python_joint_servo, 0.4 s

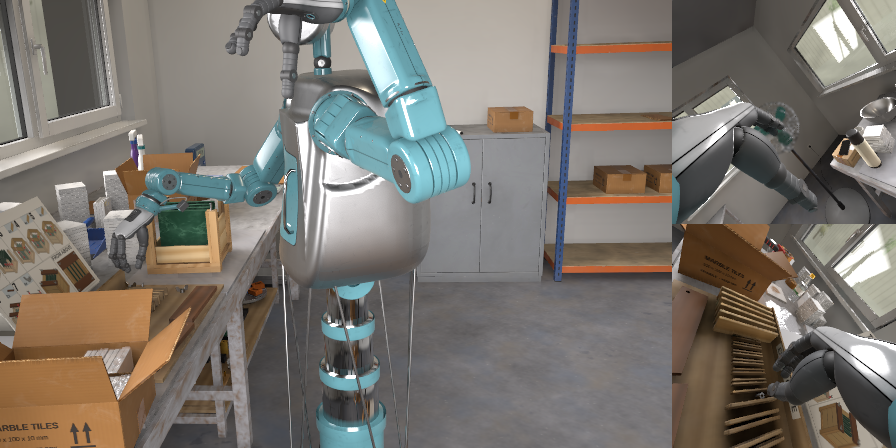R joints 25 33 -27 103 43 -65 -5, 495 -184 148, 7 5 -100, 81 58 8, 17, tips 15 30 125, 24 63 126, 7 62 125. L joints -47 76 128 127 65 -115 38, 215 563 631, 40 33 -86, -57 -64 -51, 96, tips 15 12 123, 21 -106 124, 4 -106 125. Torso joints 409. Base. Camera 296 1397 666, -19 -94 -27, -98 20 -3
right.servo_j([0.444, 0.568, -0.473, 1.800, 0.752, -1.131, -0.084])
right.gripper.move(0.017)
right.move_thumb(0.015, 0.030, 0.125)
right.move_index(0.024, 0.063, 0.126)
right.move_middle(0.007, 0.062, 0.125)
left.servo_j([-0.816, 1.334, 2.228, 2.215, 1.128, -2.012, 0.665])
left.gripper.move(0.096)
left.move_thumb(0.015, 0.012, 0.123)
left.move_index(0.021, -0.106, 0.124)
left.move_middle(0.004, -0.106, 0.125)
torso.move(0.409)
base.move(0.000, 0.000, 0.000)

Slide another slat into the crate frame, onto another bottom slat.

right.servo_j([0.613, 0.387, -0.640, 1.421, 1.117, -0.974, -0.689])
right.move_thumb(0.014, 0.029, 0.125)
right.move_index(0.024, 0.062, 0.126)
left.servo_j([-0.816, 1.333, 2.227, 2.215, 1.128, -2.011, 0.665])
